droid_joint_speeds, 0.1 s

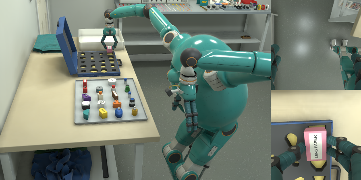R joints 62 114 -72 61 -56 75 -29, 321 -747 71, 0 -2 -100, -99 14 0, 33, tips 0 -25 145, 12 25 147, -12 25 147. L joints 73 128 -39 120 -57 90 -67, 325 425 212, 1 0 -100, 0 -100 0, 126, tips 0 75 145, 12 -74 147, -12 -74 147. Torso joints 419. Base. Camera 812 1285 827, -29 -84 -46, -95 31 4

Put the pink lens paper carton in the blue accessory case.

[-0.01, -0.02, -0.01, -0.02, 0.01, -0.02, -0.01, 0.86, 0.000, 0.000, 0.000, 0.000, 0.000, 0.000, 0.000, 0.000, 0.000, 0.00, -0.01, 0.01, 0.00, 0.00, 0.00, 0.01, 0.00, 0.000, 0.000, 0.000, 0.000, 0.000, 0.000, 0.000, 0.000, 0.000, 0.000, 0.000, 0.000, 0.00]
